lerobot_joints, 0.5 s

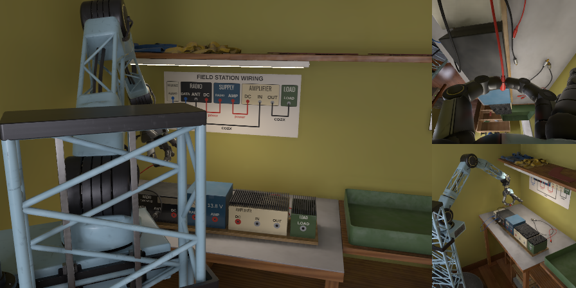R joints 13 41 -11 88 -14 59 33, 699 -329 195, -22 -26 -94, 69 -73 4, 5, tips 0 -16 158, 30 127 155, 0 12 160, -30 127 155. Torso joints 540. Base. Camera -719 98 636, 88 -40 -24, -41 -91 1
{"j1.pos": 13.0, "j2.pos": 41.4, "j3.pos": -10.8, "j4.pos": 87.5, "j5.pos": -13.7, "j6.pos": 59.1, "j7.pos": 33.3, "grip.pos": 3, "thumb_x.pos": 0.0, "thumb_y.pos": -16.4, "thumb_z.pos": 158.2, "index_x.pos": 30.3, "index_y.pos": 126.7, "index_z.pos": 154.8, "middle_x.pos": 0.0, "middle_y.pos": 11.6, "middle_z.pos": 160.5, "ring_x.pos": -30.3, "ring_y.pos": 126.6, "ring_z.pos": 155.2, "t1.pos": 539.9, "forward.pos": 0.0, "left.pos": 0.0, "turn_left.pos": 0.0}

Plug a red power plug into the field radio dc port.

{"j1.pos": 11.9, "j2.pos": 27.8, "j3.pos": -7.4, "j4.pos": 105.6, "j5.pos": -32.4, "j6.pos": 42.2, "j7.pos": 9.7, "grip.pos": 0, "thumb_x.pos": 0.0, "thumb_y.pos": 1.4, "thumb_z.pos": 146.1, "index_x.pos": 30.3, "index_y.pos": 127.2, "index_z.pos": 154.5, "middle_x.pos": 0.0, "middle_y.pos": -16.5, "middle_z.pos": 139.5, "ring_x.pos": -30.3, "ring_y.pos": 126.7, "ring_z.pos": 155.3, "t1.pos": 539.9, "forward.pos": -0.1, "left.pos": 0.0, "turn_left.pos": 0.0}
